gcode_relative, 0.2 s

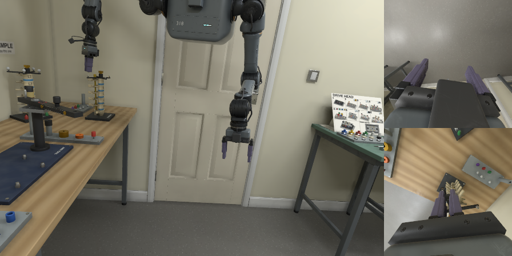R 125 -569 1100, 7 -5 -100, -50 -87 1, 13. L 273 302 841, 0 11 -99, -5 -99 -11, 94. Base. Camera 1177 338 1213, -92 -25 -29, -29 95 11

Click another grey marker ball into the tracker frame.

T1 G91 G1 X1.5 Y11.0 Z-0.7 A0.0 B0.0 C0.9 S0.0
